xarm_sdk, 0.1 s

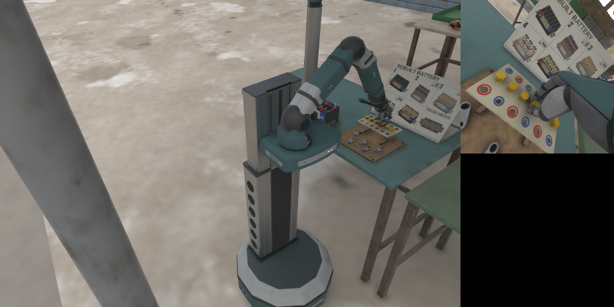R 28 604 934, -1 0 -100, -2 100 0, 8, tips 15 36 124, 21 58 125, 4 59 125. Base. Camera 912 -737 1919, -71 36 -61, 51 86 -9
arm.set_servo_cartesian([28.3, 604.0, 933.9, 180.0, -0.4, -179.0])
arm.set_gripper_position(71)
arm.move_thumb(14.6, 35.5, 124.0)
arm.move_index(20.6, 57.6, 124.8)
arm.move_middle(3.9, 59.4, 125.0)
base.move(0.0, 0.0, 0.0)

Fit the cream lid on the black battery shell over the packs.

arm.set_servo_cartesian([23.5, 590.2, 970.6, 180.0, -0.4, -178.6])
arm.set_gripper_position(0)
arm.move_thumb(18.3, 62.2, 112.3)
arm.move_index(20.2, 41.0, 117.9)
arm.move_middle(4.8, 49.1, 120.1)
base.move(0.1, 0.0, 0.0)
